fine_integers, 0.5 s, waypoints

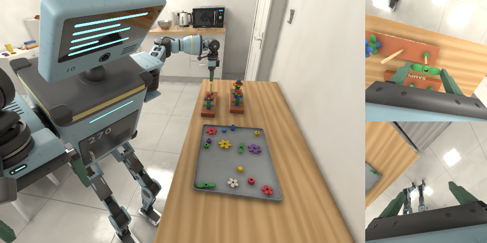R 420 -269 1145, 0 0 -100, 0 -100 0, 110. L 91 770 943, 1 0 -100, -47 88 0, 75. Base. Camera 712 -247 1429, -54 61 -58, 77 64 -5
41978,-26924,114506,31416,-3,3,11000,9060,77015,94324,-7558,30419,-2,7485,0,0,0

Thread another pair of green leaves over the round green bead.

41978,-26916,114508,31414,-4,2,11000,9105,76993,88675,-7441,30447,-1,7254,-5,2,0
